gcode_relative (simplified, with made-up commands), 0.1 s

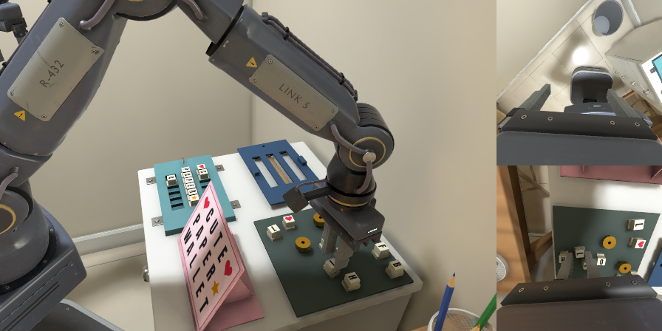R 317 -614 771, 0 1 -100, 60 80 0, 23. L 368 167 958, 0 0 -100, 0 -100 0, 110. Base. Camera -94 -667 1226, 72 37 -58, 46 -89 -1

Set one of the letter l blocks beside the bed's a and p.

T1 G91 G1 X0.3 Y1.6 Z-5.1
